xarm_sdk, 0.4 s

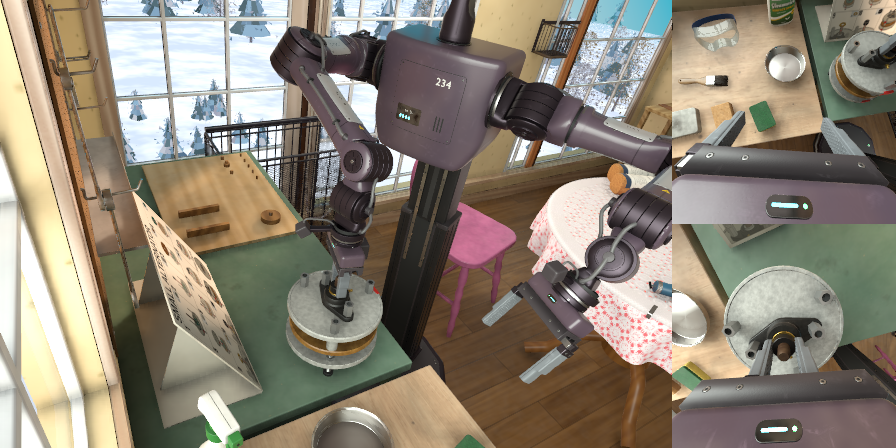R 486 53 177, 1 0 -100, -64 -77 0, 31. L 490 393 259, 44 -36 -83, -64 -77 -1, 110. Base. Camera 1116 415 836, -70 -43 -57, -59 80 11
right.set_servo_cartesian([486.5, 53.0, 177.0, -179.8, -0.5, -40.0])
right.set_gripper_position(238)
left.set_servo_cartesian([490.2, 392.9, 259.3, -179.7, -34.4, -39.9])
left.set_gripper_position(850)
base.move(0.0, 0.0, 0.0)

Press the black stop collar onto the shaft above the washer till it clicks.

right.set_servo_cartesian([488.9, 53.0, 177.0, -179.8, -0.4, -39.8])
right.set_gripper_position(0)
left.set_servo_cartesian([492.4, 393.3, 258.5, -179.8, -34.3, -39.9])
base.move(0.0, 0.1, 0.0)
